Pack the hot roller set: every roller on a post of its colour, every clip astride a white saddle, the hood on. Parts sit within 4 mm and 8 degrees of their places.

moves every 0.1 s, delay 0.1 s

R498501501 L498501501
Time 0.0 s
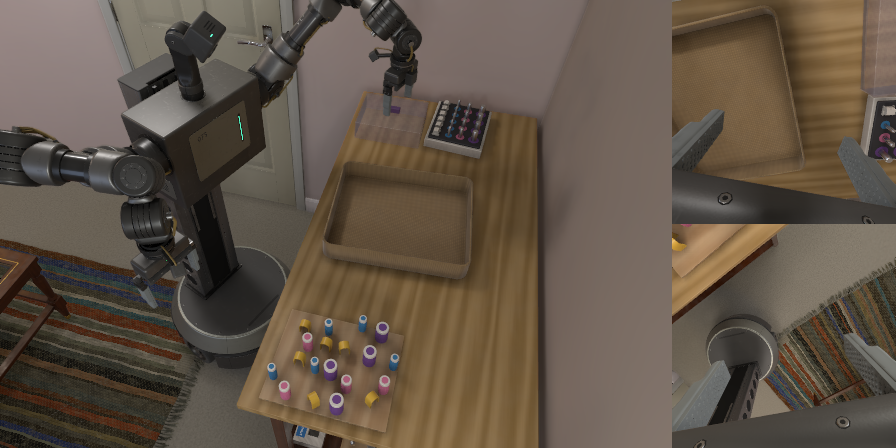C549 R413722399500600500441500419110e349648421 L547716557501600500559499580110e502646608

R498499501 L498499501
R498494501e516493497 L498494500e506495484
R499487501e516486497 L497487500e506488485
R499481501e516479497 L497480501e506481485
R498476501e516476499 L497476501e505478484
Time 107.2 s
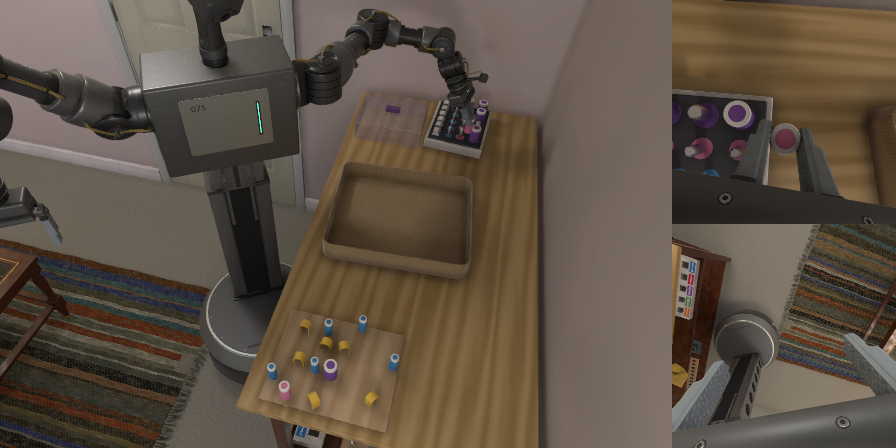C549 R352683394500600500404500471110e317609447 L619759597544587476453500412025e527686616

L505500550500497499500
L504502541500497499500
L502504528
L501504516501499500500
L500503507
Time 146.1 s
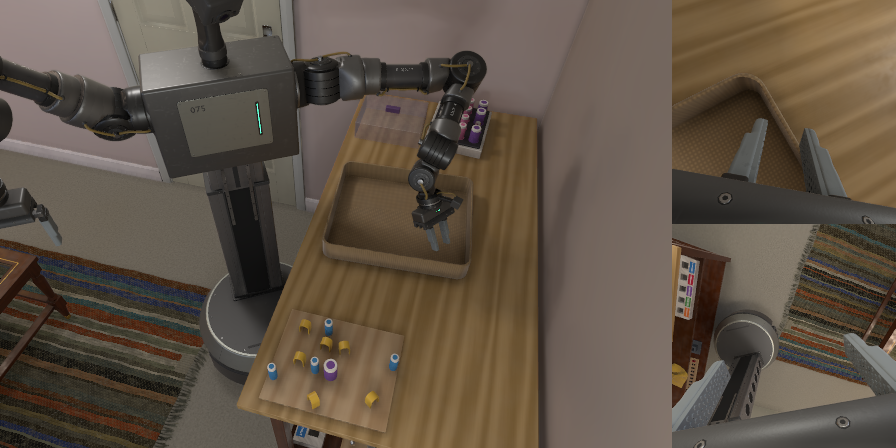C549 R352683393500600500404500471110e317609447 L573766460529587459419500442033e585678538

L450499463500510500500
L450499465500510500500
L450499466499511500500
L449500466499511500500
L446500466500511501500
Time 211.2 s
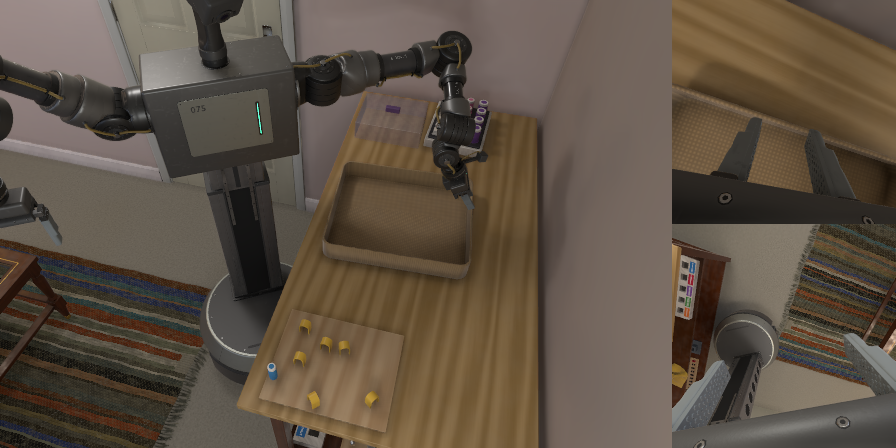C549 R352683393500600500404500471110e317609447 L603768504550587494489500401043e580678561

L468499446500516500500
L467499447500515500500e509506451
L465500448500515500500
L464499450500516500500
L462500452500516500500
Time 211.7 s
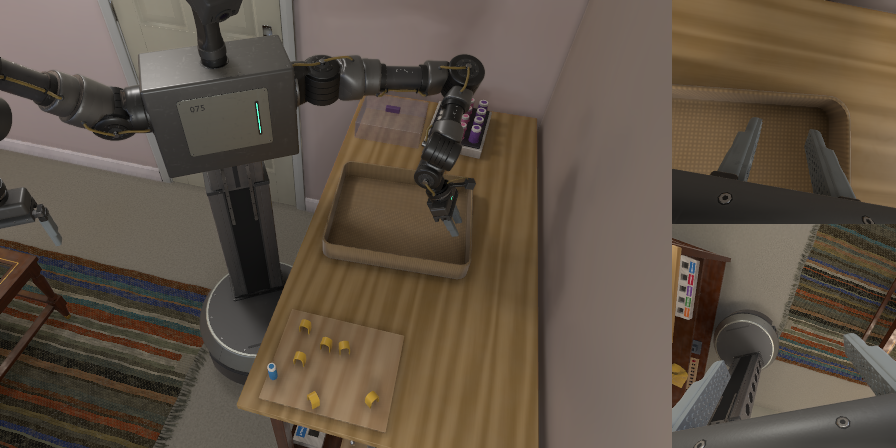C549 R352683393500600500404500471110e317608447 L587767477546587482463500407043e585682536

L461499453499516500500
L459500454499516500500e494501445
L458500455500516500500e492491441
L457499456500515500500e488488441
L455498456500515500500e486493445
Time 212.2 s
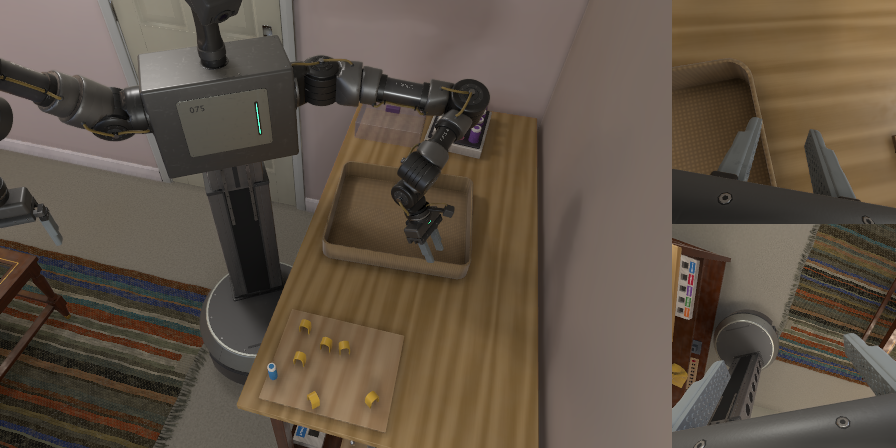C549 R352683394500600500404500471110e317609447 L568768453539587469439500421043e583683510

L454499458500516500500e483499451
L453499461500516500500e481502454
L452500462500516500500e479503455
L452500463500515500500e477504458
L450500463499516501500e476502462
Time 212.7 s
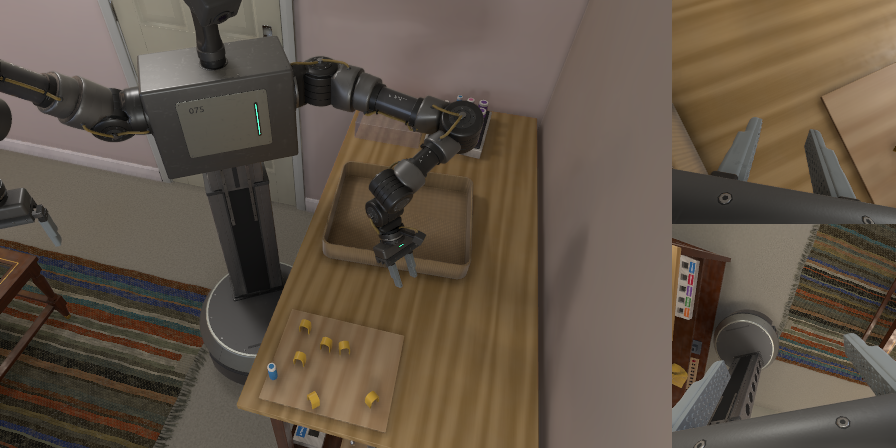C549 R352683393500600500404500471110e317609447 L546767432530587460420501440043e574682485

L449499464499516501500e475502465
L449500465500516500500
L448498465500516500500
L448500468500515500500
L448499469499515500500
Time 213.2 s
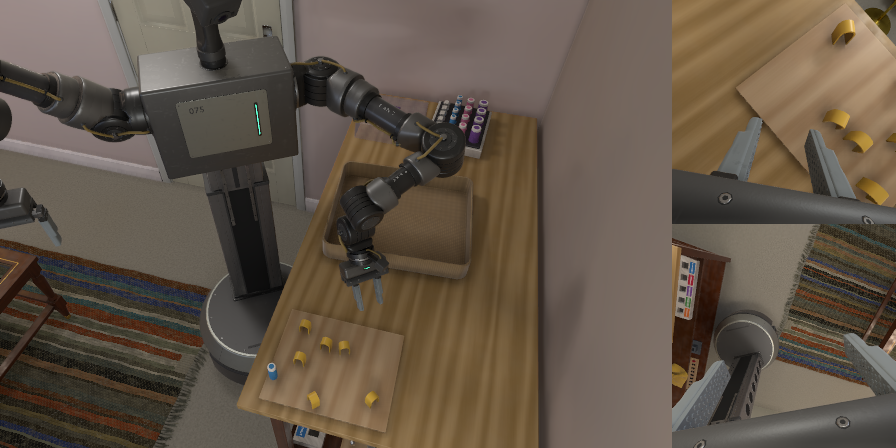C549 R352683393500600500404500471110e317609447 L520768413518587454406500465043e561683466

L447499469499516500500
L446500470500516500500
L447499470500516500500
L446499471500516501500
L446499471499516501500
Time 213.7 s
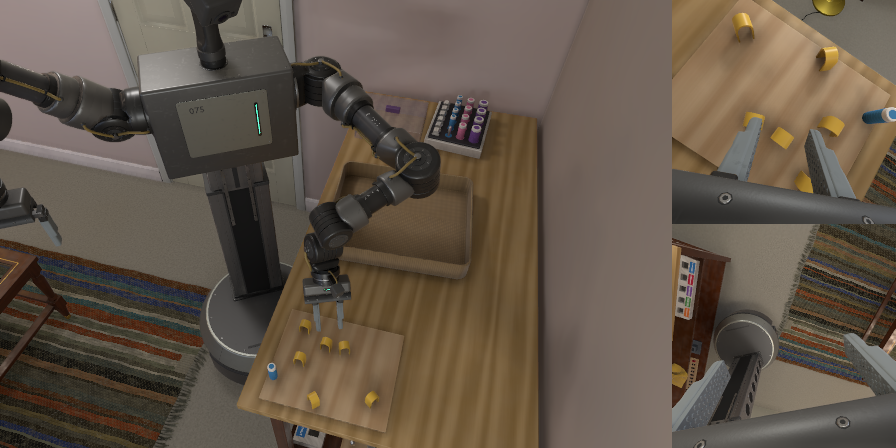C549 R352683393500600500404500471110e317609447 L494768397505587451400501491043e545686452

L446501472499516500500
L447505473499515500500
L451510476500514500500
L460516480500513500500
L474518487499510500500
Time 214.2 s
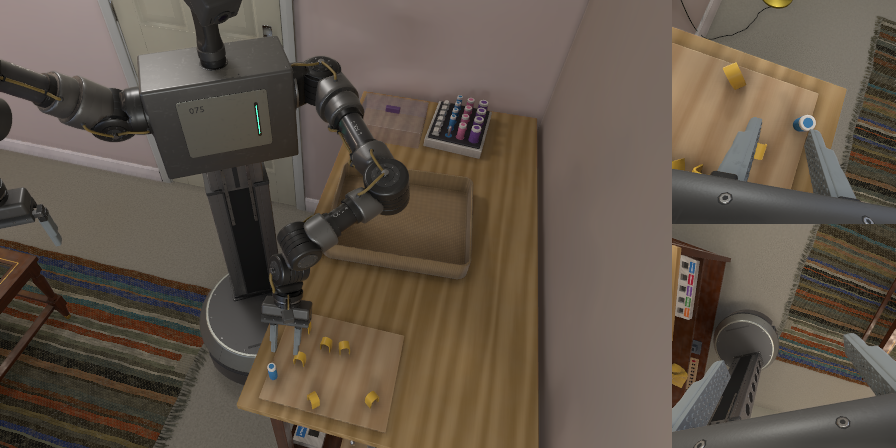C549 R352683393500600500404500471110e317609447 L468769382491587451402500518043e527689442

L487516494499506501500
L496510499500503501500
L500505501
hold
hold
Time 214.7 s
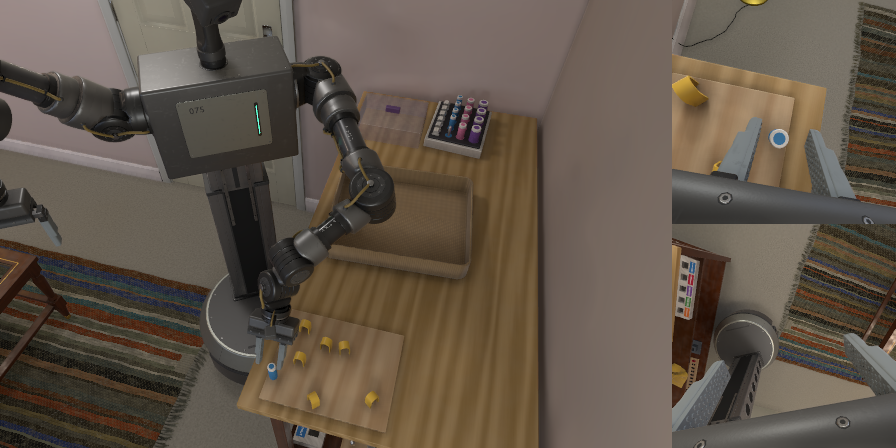C549 R352683393500600500404500471110e317609447 L461776378486587452404500528043e521694441

hold
hold
hold
L500500502
L501499503
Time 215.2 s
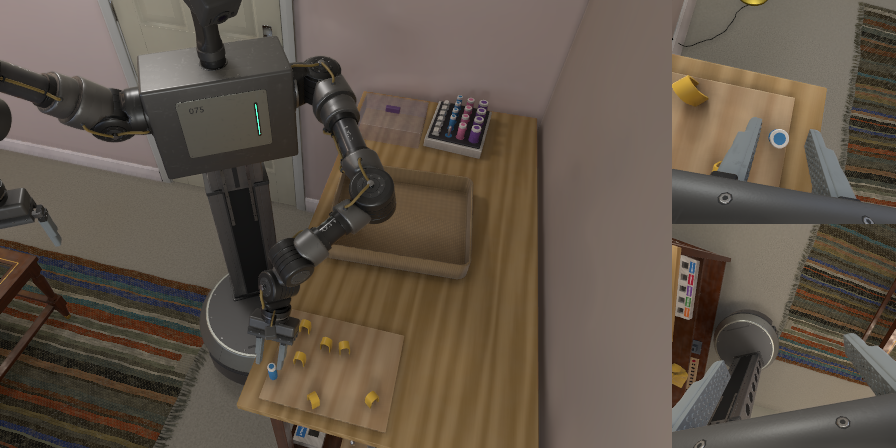C549 R352683393500600500404500471110e317609447 L461776378486587452404500528043e521694441

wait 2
L499500501
hold
L499501501500500500490
L499505501
L499510501
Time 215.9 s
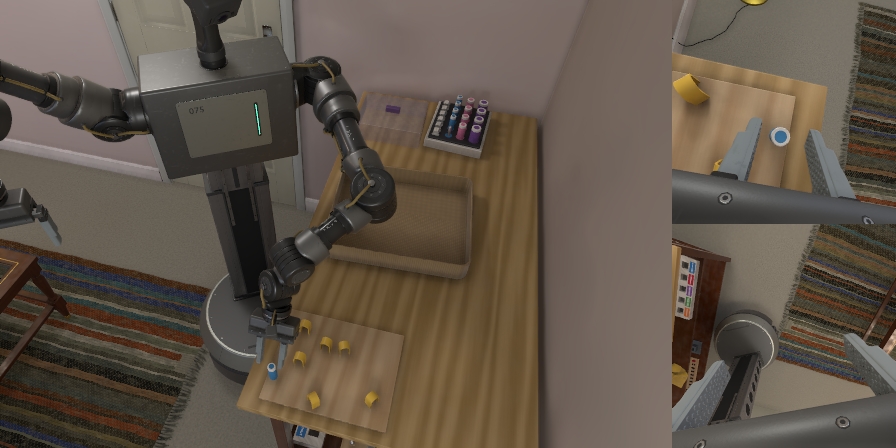C549 R352683393500600500404500471110e317609447 L461776379486587452404500528043e522694441

L500518501
L500522501
L500520501
L500513501
hold
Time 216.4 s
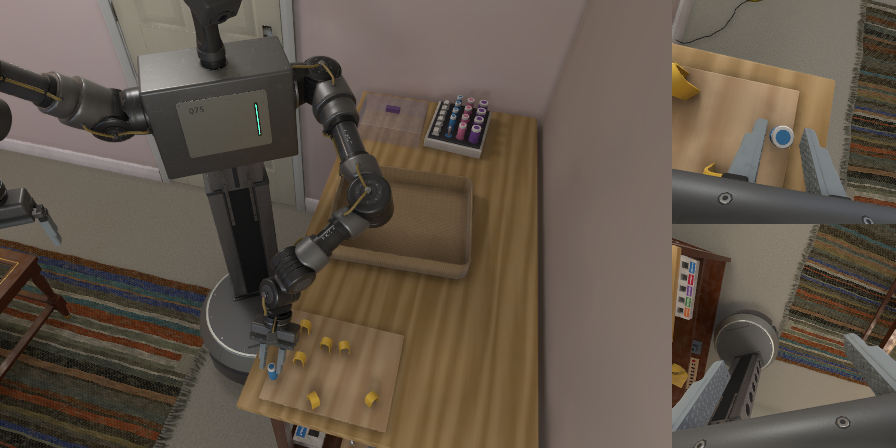C549 R352683393500600500404500471110e317609447 L461784379486587452404500528033e520699442

hold
hold
hold
L500500500499500500483
hold
hold
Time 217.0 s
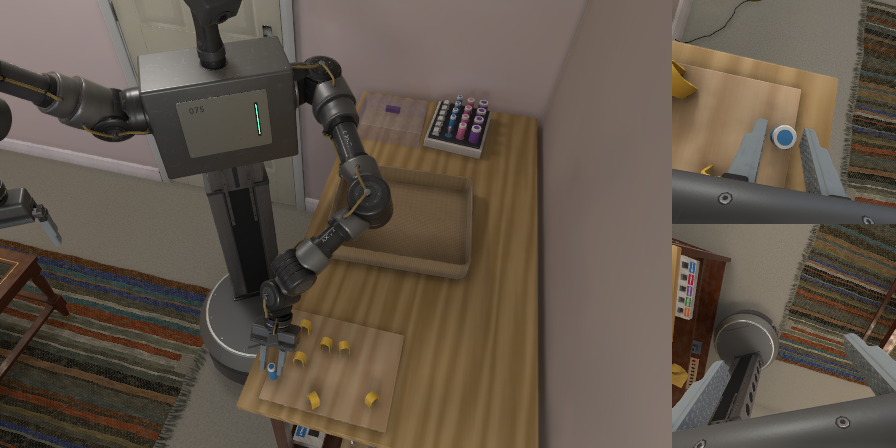C549 R352683393500600500404500471110e317609447 L461786379486587452404500528033e520700442

hold
hold
L499499501500500499493
L499498501
L500492501500499500504
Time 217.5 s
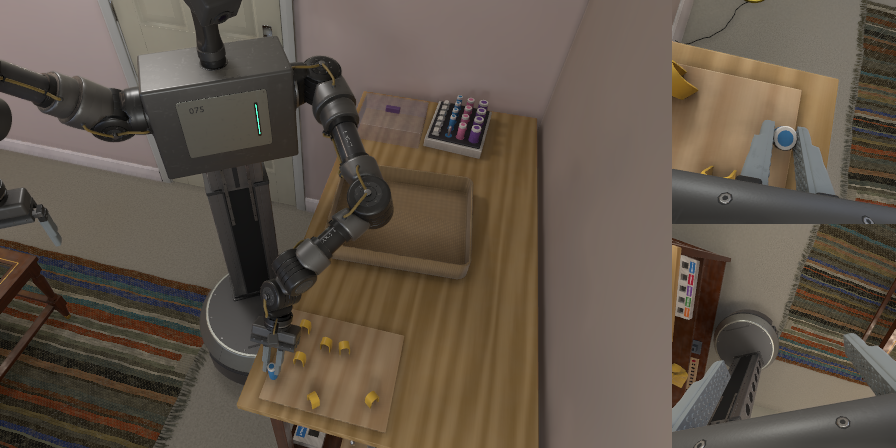C549 R352683393500600500404500471110e317609447 L461786379486586452404500528020e520701442

L502484502500496500500
L508470504500493500500
L514460508500490500500e509473498
L524455512500488500500
L531459516500487500500
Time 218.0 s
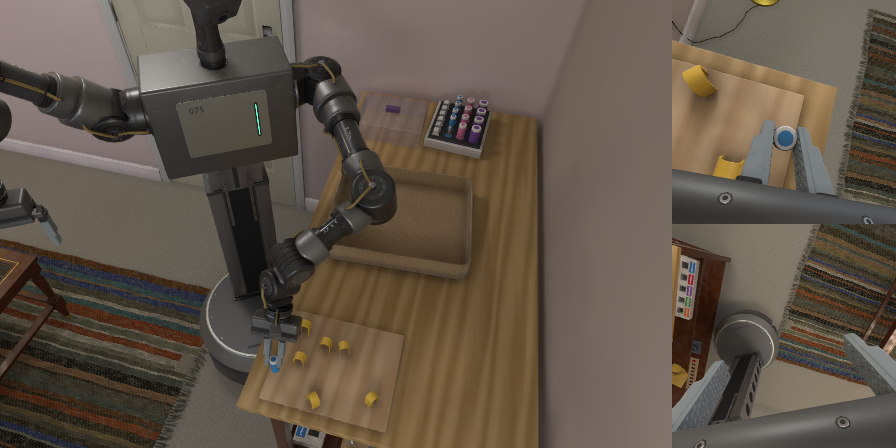C549 R352683393500600500404500471110e317609447 L464775380490586451402500519020e523694442

L541465520501487500500
L548473524501486500500
L553483527501486500500
L555491528500486499500
L557497530500486499500e537490523
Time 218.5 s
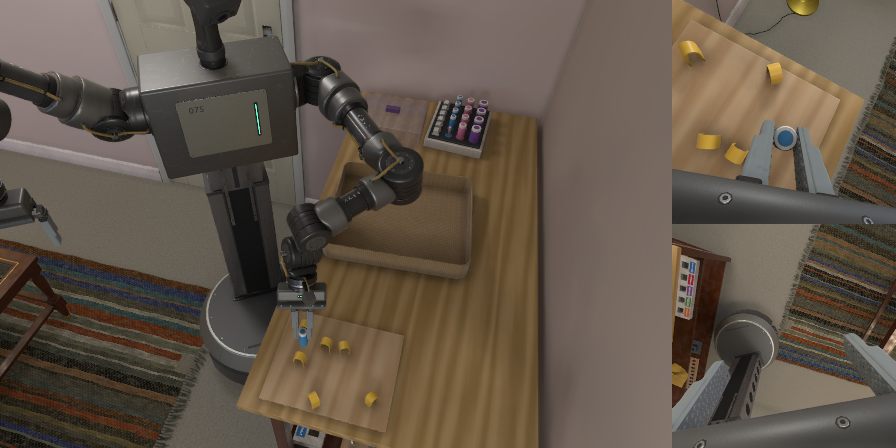C549 R352683393500600500404500471110e317609447 L484759390501586450400499497020e538683447

L556499530500485499500e533484522
L555500532501485500500e533485525
L555500533501486500500e534490529
L554501533500486500500e532488530
L554500533500486500500e530486530
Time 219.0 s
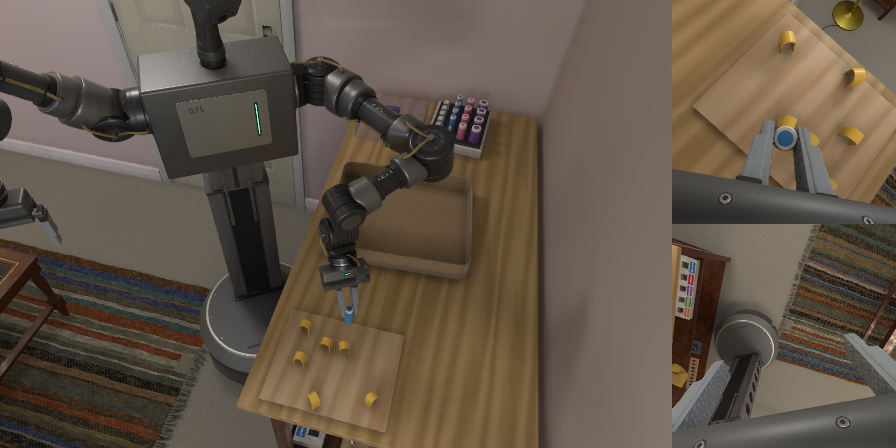C549 R352683393500600500404500471110e317609447 L512759405514587452404500472020e555677460

L553500535500486500500e529488533
L552500537501486500500e530497537
L550499538500486500500e528498539
L549499539500485499500e525500540
L548500540500485499500e523501542
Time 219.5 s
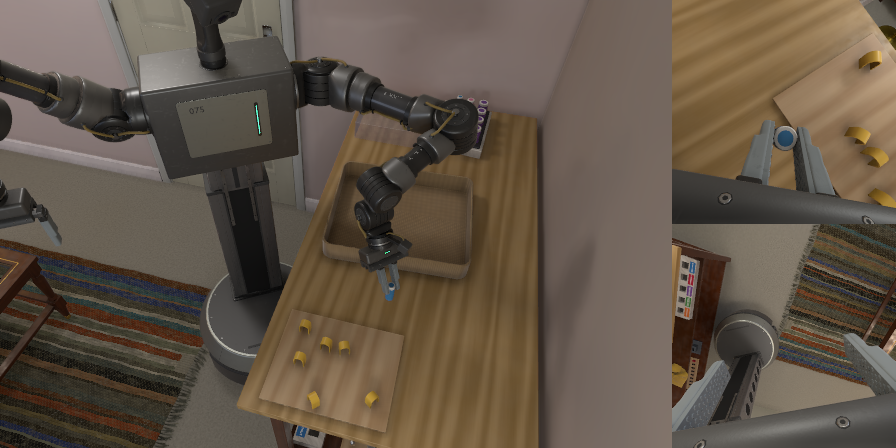C549 R352683393500600500404500471110e318609447 L539759422525587457413499450020e570673479

L547499541500486500500e524502547
L546501544501486500500e521503549
L544500545500486500500e518502552
L542499547500486500500
L540499549500486500500
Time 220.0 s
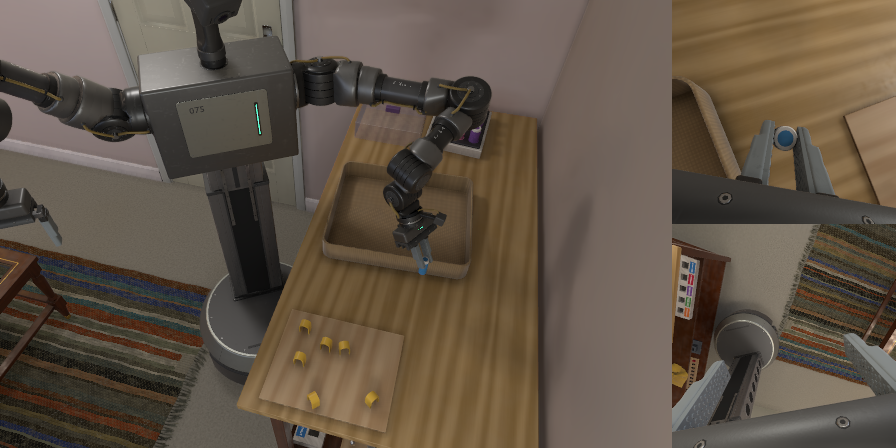C549 R352683393500600500404500471110e317609447 L562759443535587464429500430020e581674503

L538500550500486499500
L535500551500486499500
L534500553500486499500
L531499554500486500500
L529499557500485500500
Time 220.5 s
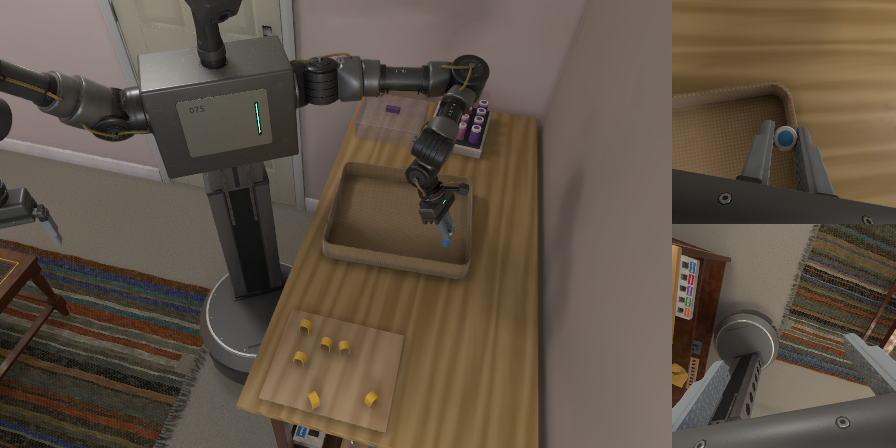C549 R352683393500600500404500471110e317609447 L581759468542586473447500415020e585677533

L526499557500486500500
L524500559501486500500
L521500559501486500500
L519500560500486499500e480498553
L517500562500485499500e478488549
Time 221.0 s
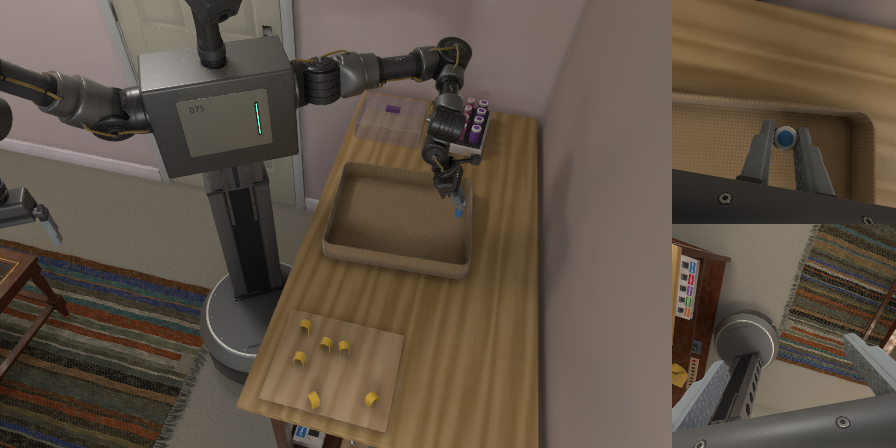C549 R352683393500600500404500471110e317609447 L595759497547587485470500405020e579681563

L515499563500485499500e476483547
L513498561500486500500e473487545
L510498561500486500500e469494545
L508498560500486499500e468498543
L506499561500486499500e465498540
